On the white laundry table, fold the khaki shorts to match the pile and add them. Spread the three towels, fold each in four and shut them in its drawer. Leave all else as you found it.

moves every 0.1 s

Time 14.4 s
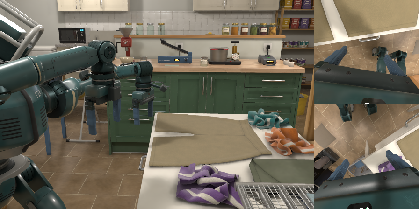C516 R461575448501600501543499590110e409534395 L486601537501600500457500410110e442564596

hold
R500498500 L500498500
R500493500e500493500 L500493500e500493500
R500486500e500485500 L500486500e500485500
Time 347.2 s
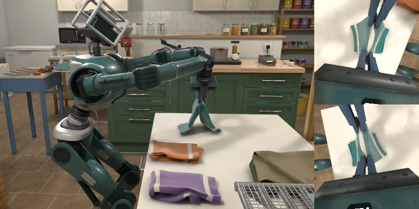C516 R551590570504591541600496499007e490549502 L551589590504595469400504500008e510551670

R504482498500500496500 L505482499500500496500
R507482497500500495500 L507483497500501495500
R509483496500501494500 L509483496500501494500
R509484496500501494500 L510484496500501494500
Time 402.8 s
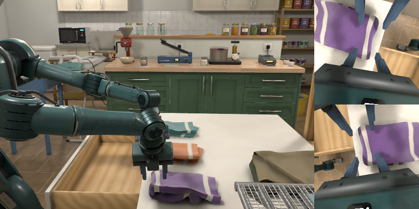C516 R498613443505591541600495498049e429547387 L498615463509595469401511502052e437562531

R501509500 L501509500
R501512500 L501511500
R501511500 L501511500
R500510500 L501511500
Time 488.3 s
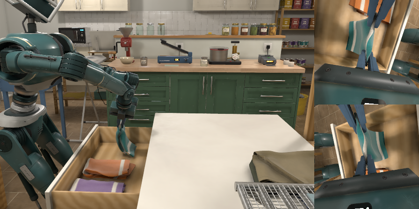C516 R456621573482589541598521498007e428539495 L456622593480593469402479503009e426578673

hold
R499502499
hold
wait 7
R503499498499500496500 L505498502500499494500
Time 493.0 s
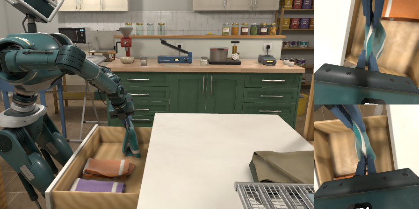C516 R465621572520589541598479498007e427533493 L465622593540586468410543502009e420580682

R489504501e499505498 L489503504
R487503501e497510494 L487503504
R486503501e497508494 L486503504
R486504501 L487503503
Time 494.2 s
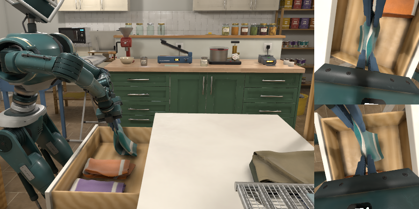C516 R450626574519589541598480498007e425539489 L450627595536588468408539502009e415583686

R490507499500500501500 L491505502500500502500
R494504499 L494504502
hold
hold
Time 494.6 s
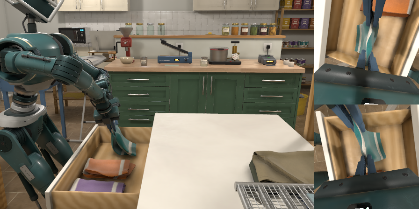C516 R447628574518589541598481498007e424540488 L447628595535588468407537502009e414584686

hold
hold
R504496498499500497500 L505494501500499497500
R508491498499501494500 L509489500500499494500
R510490498499501493500 L510487500500500493500
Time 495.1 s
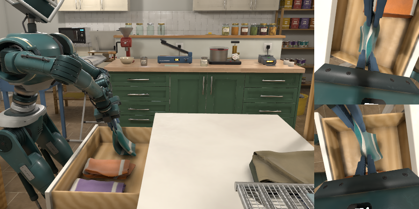C516 R449625574523588541597476498007e424540488 L450625594539586468409542502009e414583686

R511490498499500493500e499496499 L510488500500500493500
R511491498499500493500e499494498 L512489500500500493500
R511492497499500493500 L512490500500500493500
R512492497499500492500 L512491500500499492500
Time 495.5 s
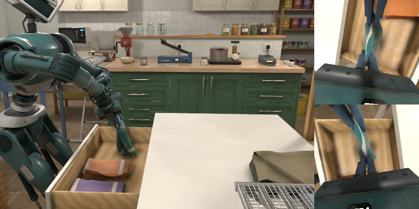C516 R453621574531586541594467498007e423538487 L454621594546583468413549502009e416582685

R513492498499500490500 L513491500499499490500
R514493498499500490500 L514491500499500489500
R514493497499501490500 L514492500500500489500
R514493498500501489500 L514493500500500489500
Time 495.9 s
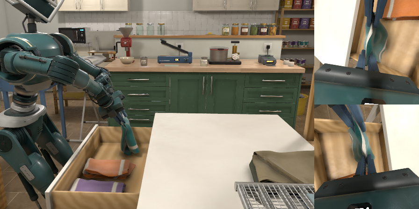C516 R460617573545580540588452498007e422540485 L461617594559574468422562502009e416582685

R513495498500500490500 L513493500499500490500
R509497498499500494500 L508496500499500493500
hold
hold
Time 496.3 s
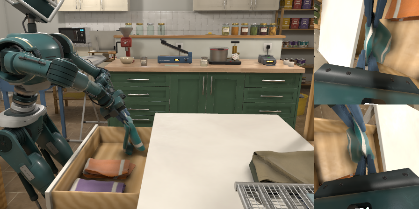C516 R463616573550577540584446499007e421542484 L463616593564570467427568502009e415583685

hold
hold
hold
hold
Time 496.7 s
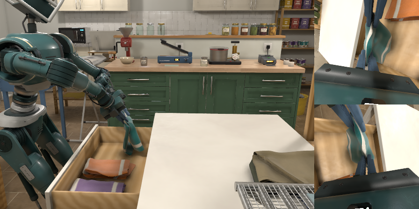C516 R463616573550577540584446498007e421542484 L463616593564570467427568502009e415583685

hold
hold
hold
hold
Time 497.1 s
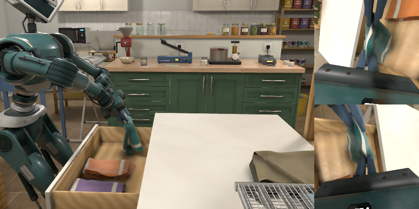C516 R463616573550577540584446498007e421542484 L463616593564570467427568502009e415583685

R501502499500500504500 L502500501500499505500
R502503498500500507500 L503500501501499511500
R503502498499500508500 L503500501501500512500
R502502498499501509500e506483509 L502501501500500512500e504497499
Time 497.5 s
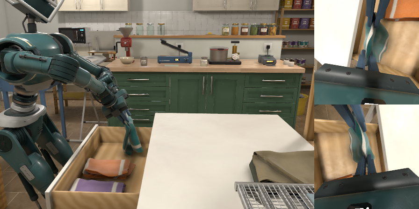C516 R464616573544580540588453499007e422539486 L464616593554578468418558502009e418580684

R502502498499501509500 L501501501500500513500e509491497
R501502498499500509500 L501501501501500514500
R501503498499500509500 L501500501501499514500
R501503498499501509500 L500501502500499513500
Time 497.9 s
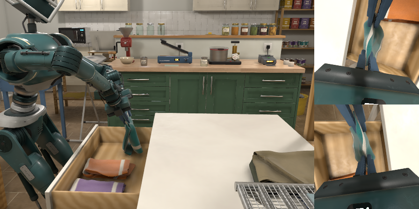C516 R464617573533585540594465499006e424533489 L465616593538587469408540502009e422577682

R500502498499501509500 L500501502500500513500
R499502498500500509500 L499501502500500513507
R499501498 L500500501500499508500
R499501499499500502500 L501500501500499504510
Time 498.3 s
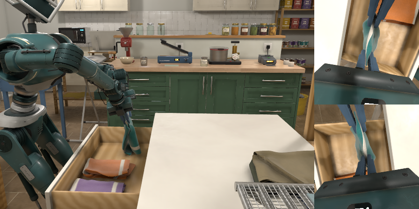C516 R464617573524588541597475498006e425531491 L465617593522592468403524502016e424576680

L501501501
L500503500500500501500
L500503499500500501497
L500503499500500501504
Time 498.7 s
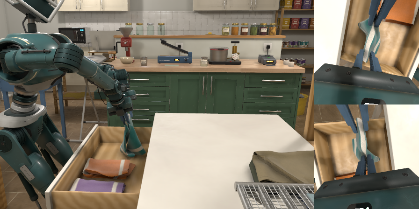C516 R464617572523589540597475498006e425531491 L465618593520593468402522502017e424576680

R500500500 L500503499
L500504499500500501500
hold
hold
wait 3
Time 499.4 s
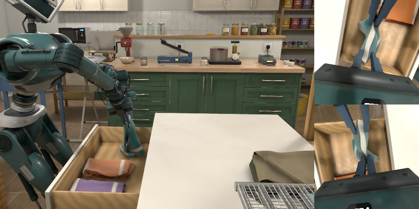C516 R464617572523589540597475498006e425531491 L465619593519593468402521502024e424576679

R499496501500500501500 L500500500499500500500
R499492502500500502500 L500501500497501501503
R500491503500500502500 L501501500496501501500
R500491503500500502500 L501501499496500501500
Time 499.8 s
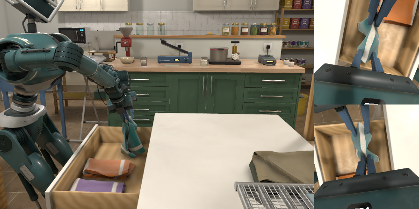C516 R464615573522589540597477498006e425529491 L465619593518592466402520502027e423577680

R500491502500500502500 L500501499496501501500
R500491502 L501500499496501501500
R500491502500500502500 L501500500497500501500
R499491503 L500501500497501501503
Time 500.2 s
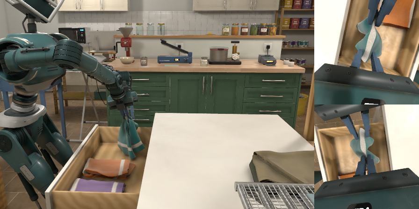C516 R464610574519590540598480498006e425528491 L465619593517590460402519502027e422577681

R500491503500500502500 L500501500496501500500
R500492502 L501501499496500500503
R500491502500500502500 L501501499496501501500
R499491503 L501500499497501501500
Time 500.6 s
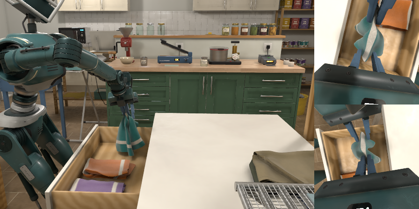C516 R464607575517590540598482498006e425526492 L465620592515588454402518502030e421578683

L500500500498500500500
L500500500499500500500
L500500500
R500500500
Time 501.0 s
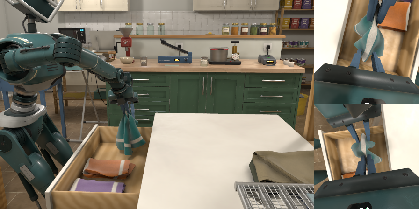C516 R464605576517590540598482498006e425525492 L466620592515587453402518502030e420578683

hold
hold
hold
hold
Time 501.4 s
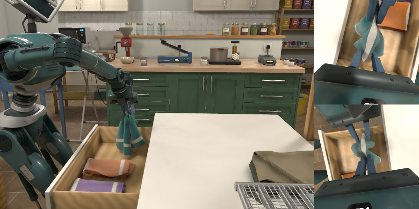C516 R464605576517590540598482498006e425525492 L465620592515587453402518502030e420578683

hold
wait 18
L500499499496500502500
L500499497492501504500
L500499497490501504500
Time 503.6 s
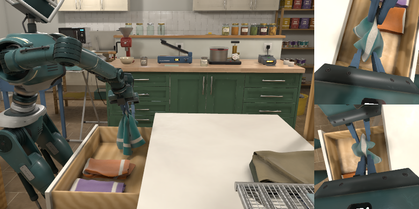C516 R464605576517590540598482498006e425525492 L465620592511583446401514502030e419579684

L499498497490501503500
L499497497490501503500
L500497497490501504500
L500498497490501504500
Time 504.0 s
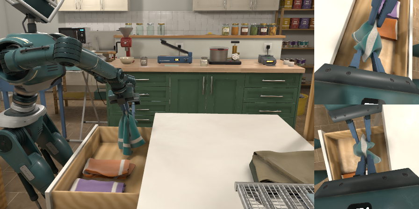C516 R464605576517590540598482498006e425525492 L465618590506574433400509501030e416581686

L500498497490501504500
L500497498490501504500
L500497498491501503500
L500499498495500502500
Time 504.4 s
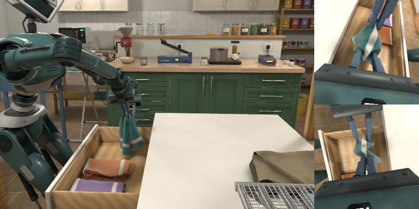C516 R464605576517590540598482498006e425525492 L465617589501565424400504502030e413584686

L500500499498500501500
hold
hold
hold
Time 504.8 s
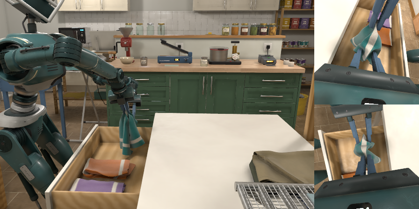C516 R464605576517590540598482498006e425525492 L465617589501564423400504502030e413584686

hold
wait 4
L500502498500500500497
L501504496500500500493
L501505495
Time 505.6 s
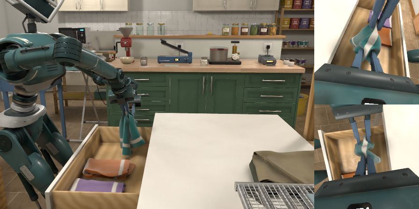C516 R464605576517590540598482498006e425525492 L465618588501564423400503502023e413585685

L501504496500500500497
L501504496
L501505496
hold
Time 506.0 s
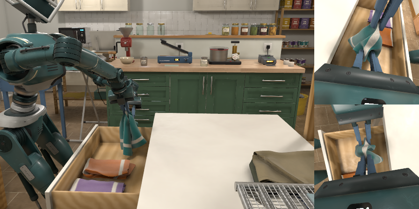C516 R464605576517590540598482498006e425525492 L466620587501564423400503502020e414586683

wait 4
L500500499
hold
hold
hold
L500499500
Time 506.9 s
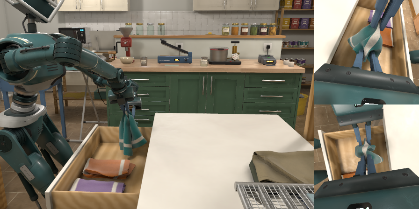C516 R464605576517590540598482498006e425525492 L466620586501564423400503502020e414586683

hold
hold
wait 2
L500501500500500500495
hold
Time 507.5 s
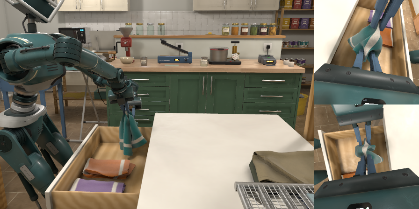C516 R464605576517590540598482498006e425525492 L466620586501564423400503502016e414586683

hold
L500500499
L500500499500500500495
hold
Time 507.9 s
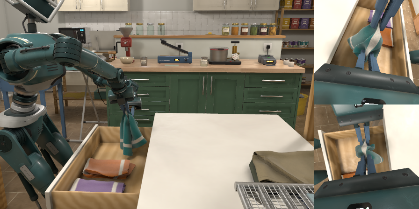C516 R464605576517590540598482498006e425525492 L466620586501564423400503502011e414586683

hold
hold
L501500499500500500496
L501501499
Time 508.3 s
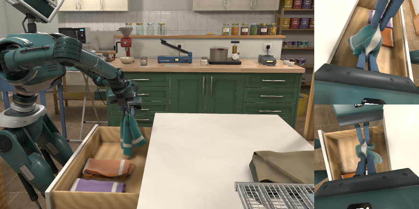C516 R464605576517590540598482498006e425525492 L466620586501564423400503502009e414586683

hold
hold
hold
hold
hold
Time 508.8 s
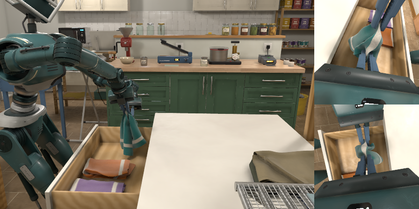C516 R464605576517590540598482498006e425525492 L466621586501564423400503502008e414586683

hold
hold
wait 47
R500500499 L500497502503500499500
R501499498 L501494505506499498500
